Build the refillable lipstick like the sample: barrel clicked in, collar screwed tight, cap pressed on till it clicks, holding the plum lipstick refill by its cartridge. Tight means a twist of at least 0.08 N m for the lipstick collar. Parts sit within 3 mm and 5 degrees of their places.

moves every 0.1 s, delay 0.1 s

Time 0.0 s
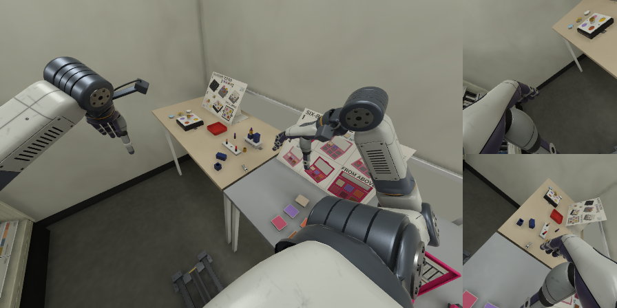C542 R546584342500600500438500578096t515488623i521606624m504606625r487607622l472604602e608596294 L416572348500600500562500422096t515512623i521394624m504394625r487393622l472396602e392553261 E461542

hold
B503500494
B510500480
B519500462
B526500446
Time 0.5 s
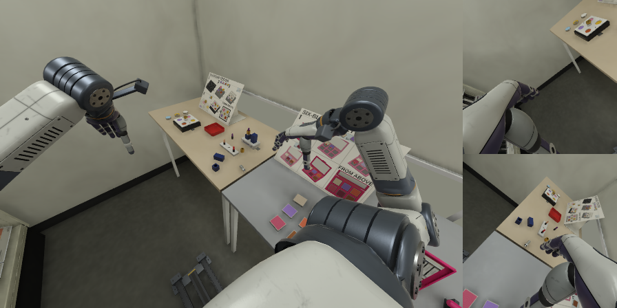C542 R546583342500600500438500578096t515488623i521606624m504606625r487607622l472604602e608596295 L416572349500600500562500422096t515512623i521394624m504394625r487393622l472396602e392553262 E461542

B530501438
B531503436
B528504443
B521504457
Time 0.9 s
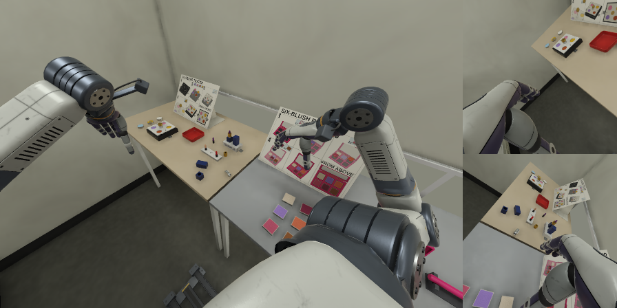C542 R546584342500600500438500578096t515488623i521606624m504606625r487607622l472604602e607596295 L416572348500600499562500422096t515512623i521394624m504394625r487393622l472396602e392553257 E461542

B511502476
B505501487
B508502481
B517505463
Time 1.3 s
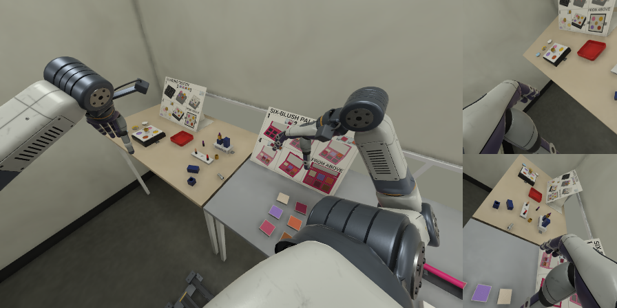C542 R546584342500600500438500578096t515488623i521606624m504606625r487607622l472604602e608596295 L416572348500600500562500422096t515512623i521394624m504394625r487393622l472396602e392553260 E461542

B525507446
B529509437
B529511436
B525511443
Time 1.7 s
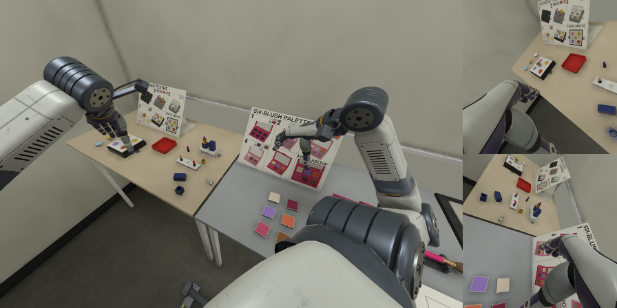C542 R546584342500600500438500578096t515488623i521606624m504606625r487607622l472604602e608596294 L416572348500600500562500422096t515512623i521394624m504394625r487393622l472396602e392553261 E461542

B519509456
B510505476
B505503487
B507504481
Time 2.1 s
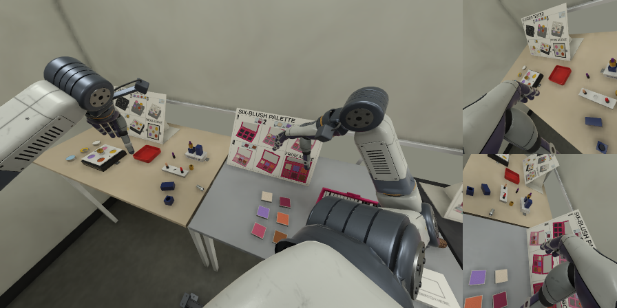C542 R546584342500600500438500578096t515488623i521606624m504606625r487607622l472604602e608596294 L416572348500600500562500422096t515512623i521394624m504394625r487393622l472396602e392553261 E461542

B515508464
B522513447
B526517437
B526519435
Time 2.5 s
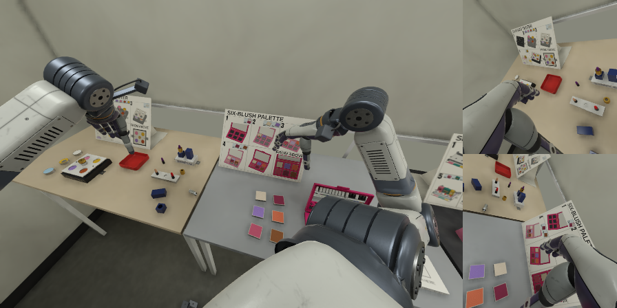C542 R546584342500600500438500578096t515488623i521606624m504606625r487607622l472604602e607596296 L416572348500600500562500422096t515512623i521394624m504394625r487393622l472396602e392553258 E461542

B522518441
B516514456
B509508474
B504504487
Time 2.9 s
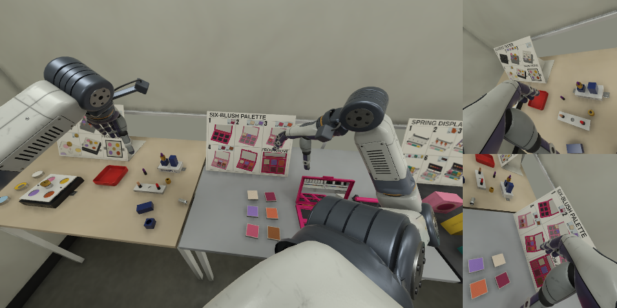C542 R546584342500600500438500578096t515488623i521606624m504606625r487607622l472604602e608596295 L416572349500600500562500422096t515512623i521394624m504394625r487393622l472396602e393553260 E461542

B505505482
B511512465
B518519447
B521523438
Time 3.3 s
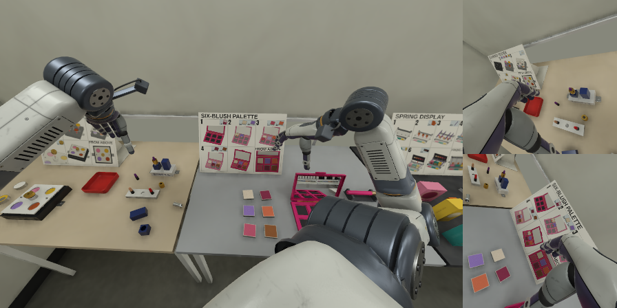C542 R545584342500600500438500578096t515488623i521606624m504606625r487607622l472604602e607596297 L416572348500600500562500422096t515512623i521394624m504394625r487393622l472396602e392553259 E461542

B520524435
B516523442
B512518455
B507510474
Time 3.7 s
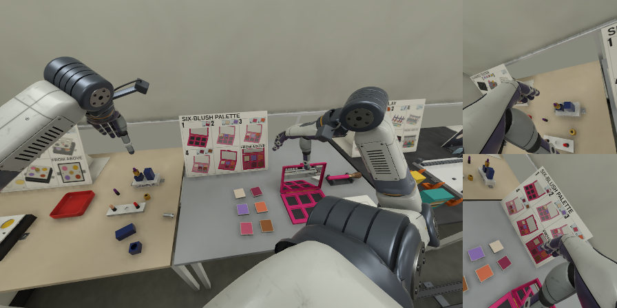C542 R546584342500600500438500578096t515488623i521606624m504606625r487607622l472604602e609596294 L416573348500600500562499422096t515512623i521394624m504394625r487393622l472396602e393553261 E461542

hold
hold
hold
hold
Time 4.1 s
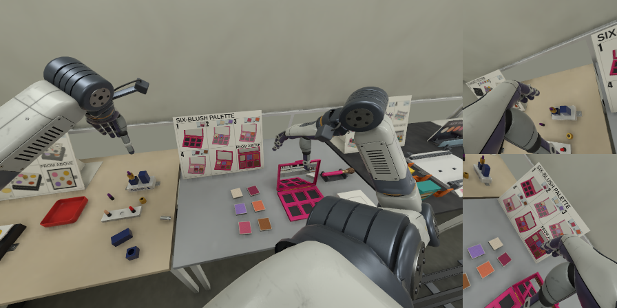C542 R546584342500600500438500578096t515488623i521606624m504606625r487607622l472604602e608596294 L416572348500600500562500422096t515512623i521394624m504394625r487393622l472396602e392553261 E461542

hold
hold
hold
hold
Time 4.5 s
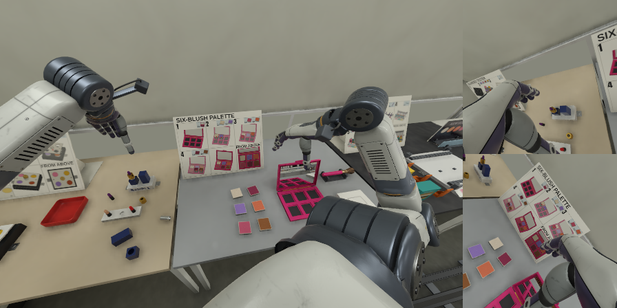C542 R546584342500600500438500578096t515488623i521606624m504606625r487607622l472604602e608596294 L416572348500600500562500422096t515512623i521394624m504394625r487393622l472396602e392553261 E461542

hold
E502500
E518504
E546510
E582518
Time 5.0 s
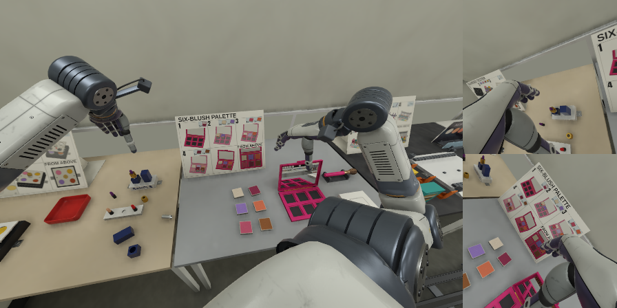C542 R549584341500600500440500580096t515488623i521606624m504606625r487607622l472604602e610596291 L419572351500600500560500420096t515512623i521394624m504394625r487393622l472396602e393553264 E463542

E612524
E629528
E630528
E615525
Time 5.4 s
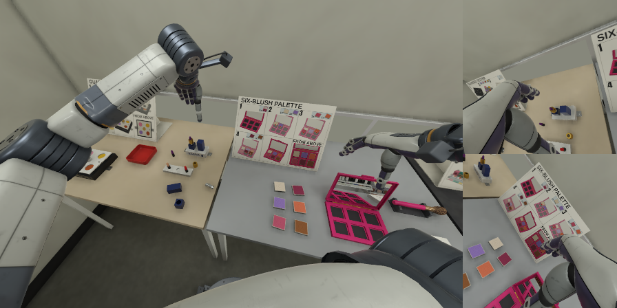C548 R591582309500600500480500598096t515488623i521606624m504606625r487607622l472604602e625594238 L479570374500600500520500402096t515512623i521394624m504394625r487393622l472396602e418551307 E488548

E584518
hold
hold
hold
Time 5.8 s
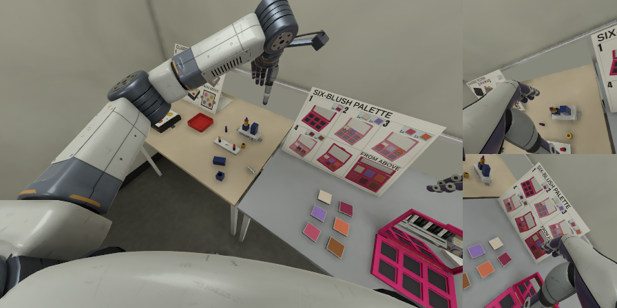C552 R612580273500600500515500599096t515488623i521606624m504606625r487607622l472604602e620592195 L528569372500600500485500401096t515512623i521394624m504394625r487393622l472396602e448550330 E508552

hold
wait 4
Li498500500m500512501r500507501l500501501
Li496500500m500543488r500533498l502518507
Li495500500m501558464r502561474l505549500
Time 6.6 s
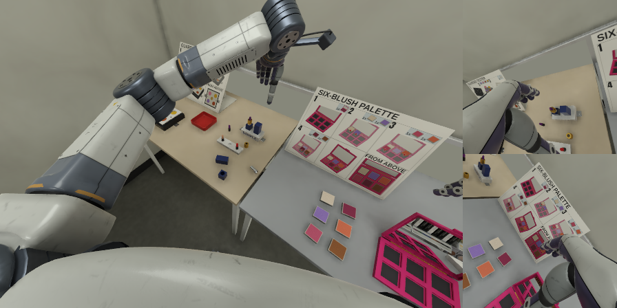C552 R613580272500600500516500599096t515488623i521606624m504606625r487607622l472604602e619592193 L530569372500600500484500401096t515512623i521394624m504396626r488395622l472396602e450550331 E509552

Lm502544455r502555453l507563474
Li498500500m502520465r504531452l505543454
Lm501505485r502506472
Lm500502493r500501488l501501482
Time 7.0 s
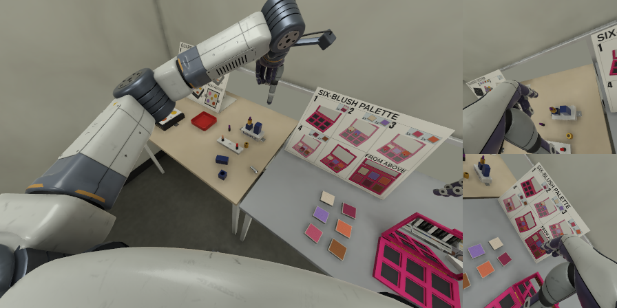C552 R613580272500600500516500599096t515488623i521606624m504606625r487607622l472604602e619592193 L530569372500600500484500401072t515512623i516396624m505454586r490458587l477456592e450550331 E509552

Lm500500495r500500494l501500493
L500505497500502501500t500490501i500510501
L500517491501505504500t500488501i500511501
L501530483502509508500t500486501i500514501
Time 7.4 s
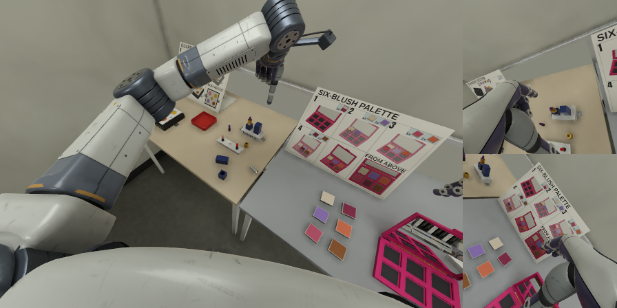C552 R613580272500600500516500599096t515488623i521606624m504606625r487607622l472604602e619592193 L530569372500600500483500401069t515510624i515397625m506456574r490460566l479461561e449550331 E509552

L501540477503513510500t500488500i500513500
L502544473503515512500t500487500i500513500
L502546470503516512500t500487500i500512500
L503545469504516512500t500488500i500512500e497514499
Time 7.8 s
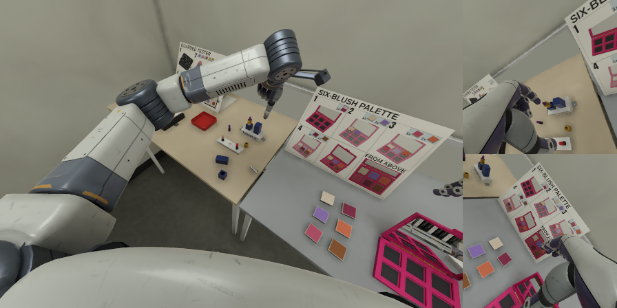C552 R613580272500600500516500599096t515488623i521606624m504606625r487607622l472604602e619592193 L530581365490599504471501404045t515495624i516413625m506456574r490460566l479461560e447556331 E509552

L502546469505515511500t500490500i500512500
L502545469506515511500t500491500i500505500
L502546468506515511500t500493500i500504500
L502545470507515510500t500499499i500504499l500500499
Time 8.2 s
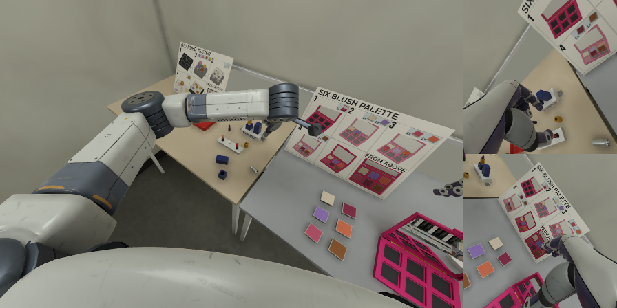C552 R613580272500600500516500599096t515488623i521606624m504606625r487607622l472604602e619592194 L530601352474595516449500414022t515480624i516429625m506456574r490460566l479461560e447562330 E509552

L501547470507516510500t501487497i502518496m500500498r500499498l500500498
L500547472508516509500t500496499i500504499m500501500r500499500l500500499e505516496
L499548474508515509500t501485497i501511497m500500498r500500498l500499498e506515496
L497546480508514508500t499505501i498492502m500500502r500500501l500500501e504514496
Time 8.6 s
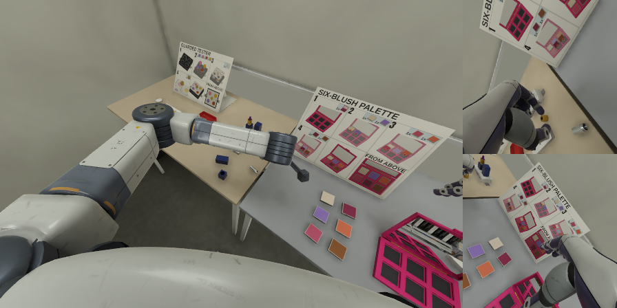C552 R613580272500600500516500599096t515488623i521606624m504606625r487607622l472604602e619592194 L530619341467589532432500427007t516470623i517440623m506456573r490459565l479461559e449570329 E509552

L496538488506511506500t499506502e501512497
L495526496504508504500m500500502r500500502
L497513499
hold
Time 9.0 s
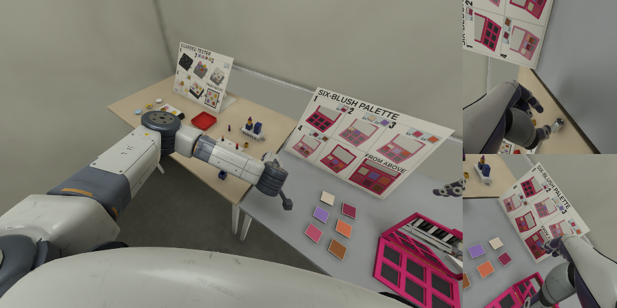C552 R613580272500600500516500599096t515488623i521606624m504606625r487607622l472604602e619592193 L529634336465582545421500439014t515474624i515433625m506456575r490460566l478461560e450574328 E509552

hold
hold
L496507504
L492514507501500500500
L489520510
